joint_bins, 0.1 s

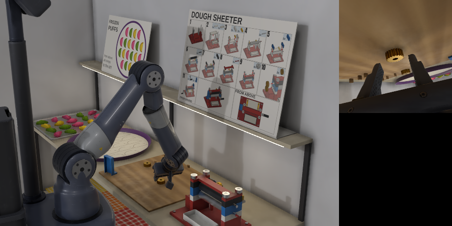R joints -9 52 101 77 45 38, 462 221 843, 6 71 -70, -100 9 0, 47. Torso joints 514. Base. Camera -227 -1352 1669, 40 87 -31, 91 -42 0

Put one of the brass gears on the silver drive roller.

126 131 126 131 127 127 108 128 128 128 128
